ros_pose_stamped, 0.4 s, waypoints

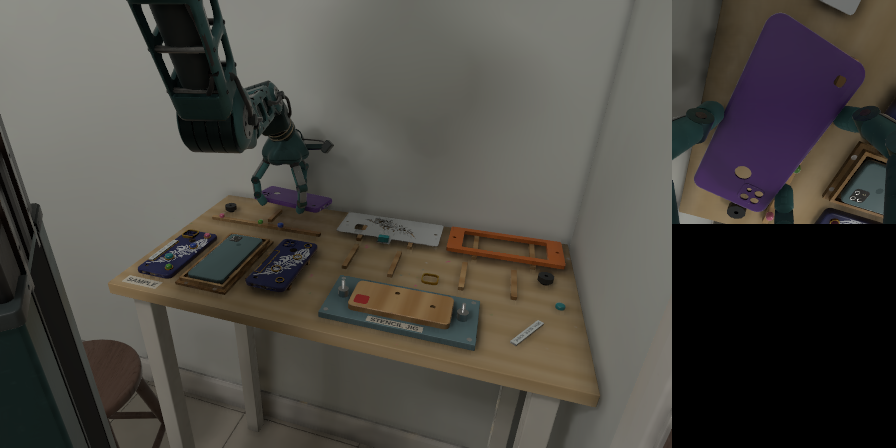R 357 403 61, 0 1 -100, -81 -59 -1, 99, tips 0 -64 152, 47 27 152, -47 27 153. Base. Camera 28 -495 483, 40 80 -46, 89 -45 0
pose: {position: {x: 0.3574, y: 0.4033, z: 0.0615}, orientation: {x: -0.892, y: 0.451, z: 0.000, w: 0.004}}
gripper: {position: 0.0990}
thumb: {thumb_x: 0.0000, thumb_y: -0.0641, thumb_z: 0.1519}
index: {index_x: 0.0473, index_y: 0.0273, index_z: 0.1522}
middle: {middle_x: -0.0474, middle_y: 0.0274, middle_z: 0.1526}
base: {forward: 0.0000, left: 0.0000, turn_left: 0.000}

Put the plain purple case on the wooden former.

pose: {position: {x: 0.3715, y: 0.3415, z: 0.0991}, orientation: {x: -0.736, y: 0.672, z: -0.012, w: 0.087}}
gripper: {position: 0.0843}
thumb: {thumb_x: 0.0000, thumb_y: -0.0552, thumb_z: 0.1521}
index: {index_x: 0.0427, index_y: 0.0244, index_z: 0.1520}
middle: {middle_x: -0.0417, middle_y: 0.0245, middle_z: 0.1526}
base: {forward: 0.0003, left: 0.0000, turn_left: 0.000}
